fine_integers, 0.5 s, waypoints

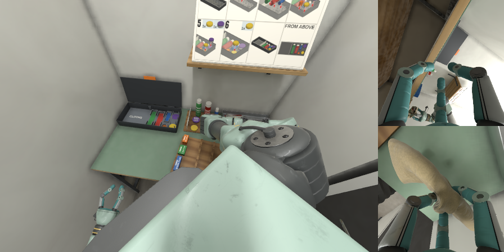R 52 -517 903, -2 3 -100, -46 -89 -2, 15, tips 0 -10 147, 27 12 145, 4 6 144. L 439 110 812, 66 -75 0, 66 58 49, 33, tips 0 25 147, 21 -12 147, -22 -12 147. Base. Head -42 52. Camera 80 -52 1539, 46 -41 -79, -67 -74 0
5168,-51656,90289,-30281,7383,447,1507,0,-971,14665,2745,1232,14492,399,552,14431,43912,11044,81205,9896,12281,-2679,3342,0,2473,14680,2129,-1235,14682,-2163,-1212,14711,0,0,0,-7329,9077

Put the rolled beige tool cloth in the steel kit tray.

7409,-54526,91302,-30108,8121,417,2058,0,1821,12763,-248,-147,12894,2976,-1677,11611,43909,11083,81205,9882,12276,-2688,3348,0,2483,14679,2141,-1230,14676,-2179,-1209,14706,1,-20,-3,-7324,9077
